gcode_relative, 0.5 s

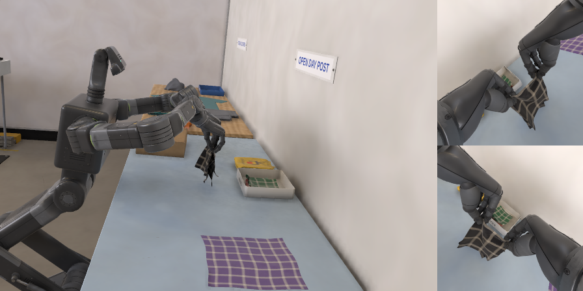R 518 -52 217, 7 20 -98, 95 29 13, 0, tips 15 41 124, 22 54 127, 4 54 125, -13 47 122, -27 48 109. L 518 39 217, 7 -21 -98, -95 29 -13, 0, tips 16 -38 124, 20 -52 126, 4 -48 125, -13 -47 121, -28 -49 109. Base. Camera 342 -1589 674, 12 95 -28, 99 -10 10

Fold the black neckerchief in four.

T1 G91 G1 X0.0 Y0.5 Z0.1 A0.0 B0.0 C0.0 S0.4
T2 G91 G1 X0.0 Y0.5 Z0.0
M100 (base) 6.5 79.6 0.0
